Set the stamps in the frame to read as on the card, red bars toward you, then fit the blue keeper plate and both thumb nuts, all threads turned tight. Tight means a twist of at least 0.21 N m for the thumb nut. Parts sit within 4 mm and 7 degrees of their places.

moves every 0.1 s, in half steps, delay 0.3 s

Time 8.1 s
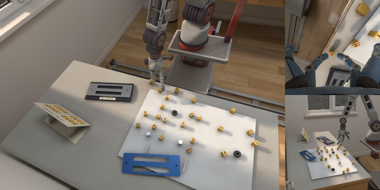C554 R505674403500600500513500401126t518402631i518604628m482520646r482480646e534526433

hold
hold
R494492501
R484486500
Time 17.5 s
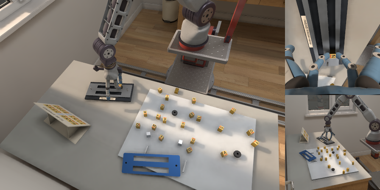C554 R452676394499600502513498599126t518402631i518604628m482515650r482485650e505544428

Rm500498499r500502499
Rm500503500r500497500
Rm500505500r500495500
Rm500505500
Rm500502500r500498500
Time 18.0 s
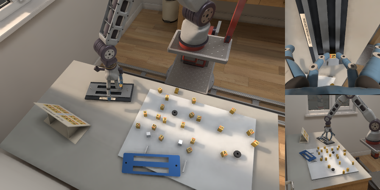C554 R452677394499600502513498599126t518402631i518604628m482516650r482485650e505544428

Rm500500498r500500498
Rr500500498
Rm500500498r500500498
Rm500501498
Rr500499499
hold
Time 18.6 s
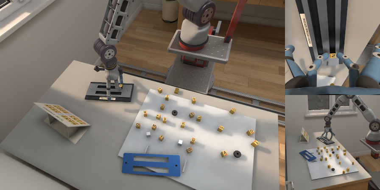C554 R452676394499600502513498599126t518402631i518604628m482519648r482482648e505544428

hold
R500488500
R502472498500498500500
R517454489500488500500
R535450477500476500500
R559464463498460500500
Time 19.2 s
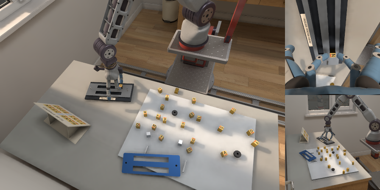C554 R453675394499600502513498599126t518402631i518604628m482520647r482481647e505543428

R577486450498448500500
R587498444500442498500
R589502444500440498500
R589500444500440498500
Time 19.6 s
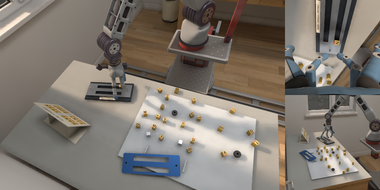C554 R462667388498600501491499600126t518402631i518604628m482520647r482481647e513537429

R591500444500442498500
R591500446500442498500
R591500448500440498500
R591500448498440498500
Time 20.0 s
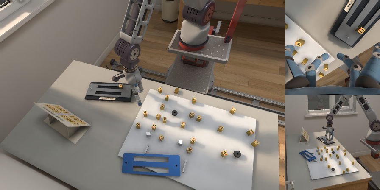C554 R483667375498600501445498584126t518402631i518604628m482520647r482481647e525534422

R593500447500442498500
R593500447500442498500
R593500447500442498500
R594500451499442496500
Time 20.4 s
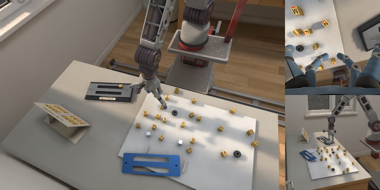C554 R502667365498600500415498553126t518402631i518604628m482520647r482481647e535533418

R596500451499440496500
R596500451500440498500
R594500453500442498500
R592502456500444498500
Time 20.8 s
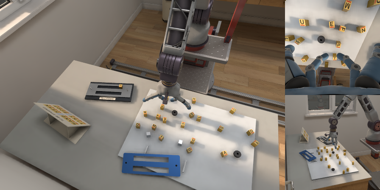C554 R520667355499600500402499518126t518402631i518604628m482520647r482481647e542533414

R586504457500446498500
R570514465500456498500
R549526476500468498500
R526530488500484500500
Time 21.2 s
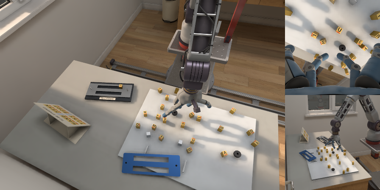C554 R540667346499600500403499476126t518402631i518604628m482520647r482481647e551534409

R510524497
R500514502
R498506502500500498500
R500500500
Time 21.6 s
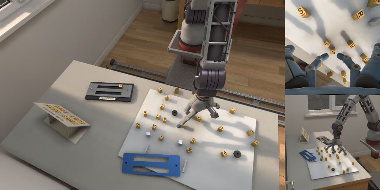C554 R549672342499600500409499457126t518402631i518604628m482520647r482481647e557538403

hold
hold
hold
R498506500
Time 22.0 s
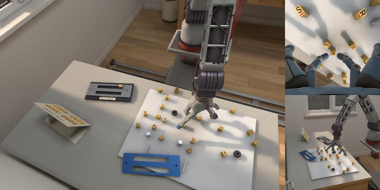C554 R549673342500600500410500457126t518402631i518604628m482520647r482481647e556538402

R496512503
R496518503500498500500
R498520500
R500520500
R500514500
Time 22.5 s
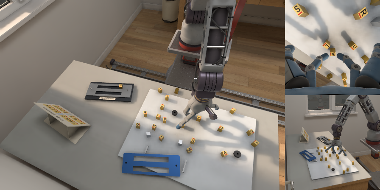C554 R549675342500600500410500457126t518402631i518604628m482520647r482481647e556539401

R500508500
hold
hold
hold
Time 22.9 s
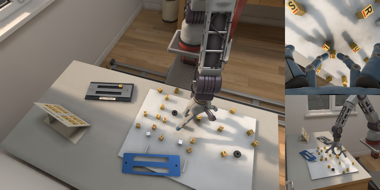C554 R549678342500600500410500457126t518402631i518604628m482520647r482481647e556541399

Rm500492501r500509500
hold
Rm500491500r500509500
Rm500489498r500510499
Rm500488497r500511498
Rr500512497
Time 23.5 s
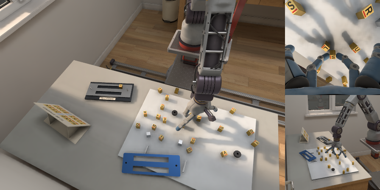C554 R549678342500600500410500457126t518402631i518604628m482516648r482485647e556541399

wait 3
R500486500
R498470500500502500500
R485448506500510500500
R466438515500520500500
R436454530500536500500
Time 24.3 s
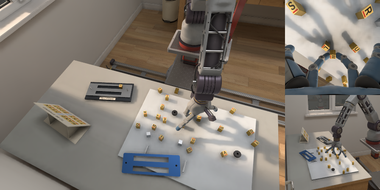C554 R549677342500600500410500457126t518402631i518604628m482515649r482486649e556540400

R413482539500552500500
R402498545500558500500
R400498547500560502500
R398500548500560502500
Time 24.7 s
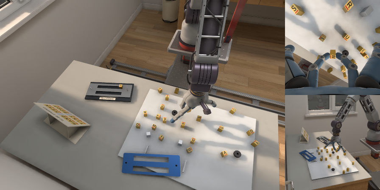C554 R541667345500600500405500470126t518402631i518604628m482515649r482486649e553535408

R400500549500560500500
R401500551502558500500
R401500551502558502500
R401500551500560502500
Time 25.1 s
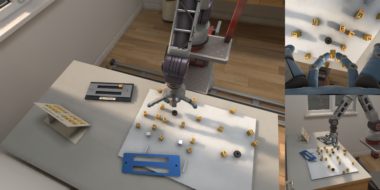C554 R520666355500600499401500513126t518402631i518604628m482515649r482486649e543533413

R401500553500560502500
R401500553500558502500
R403500553500558502500
R405498555500560502500
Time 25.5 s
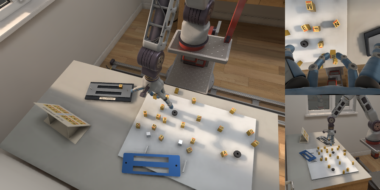C554 R496666366501600499419501558126t518402631i518604628m482515649r482486649e530534419

R405500557502560502500
R403500557502558502500
R405500557500558500500
R409498554500558502500
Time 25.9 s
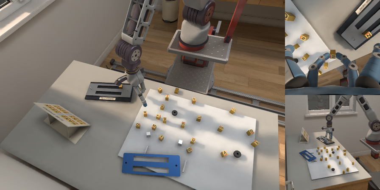C554 R478666376500600499446501584126t518402631i518604628m482515649r482486649e523535423

R413502552500556502500
R430514543502546502500
R448526532500534502500
R474530516500518502500
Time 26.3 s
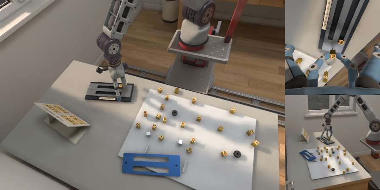C554 R456666389500600499491501600126t518402631i518604628m482515649r482486649e510539430

R491526507
R500516500
hold
hold
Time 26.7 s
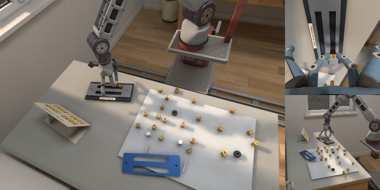C554 R447671395499600499512501599126t518402631i518604628m482515649r482486649e505542431

hold
hold
R500502500498498498500
R500506500495498497500
R500508500
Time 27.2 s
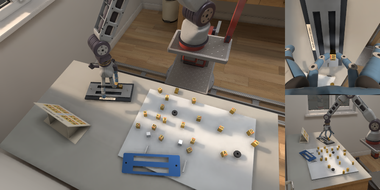C554 R447673395499600500512500599126t518402631i518604628m482515649r482486649e504543430

R502506500
R502506500
R502510500
R502512500
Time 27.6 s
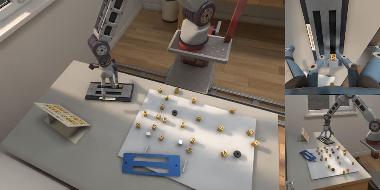C554 R447674395500600498511502599126t518402631i518604628m482515649r482486649e503544430

R502510500
R502506500
R506504499
hold
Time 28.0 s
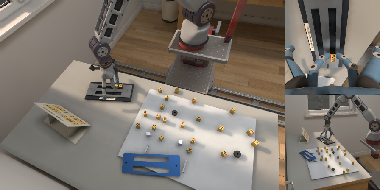C554 R447676395500600498511502599126t518402631i518604628m482515649r482486649e502545430

hold
hold
Rm500503500r500494500
Rm500505500r500491500
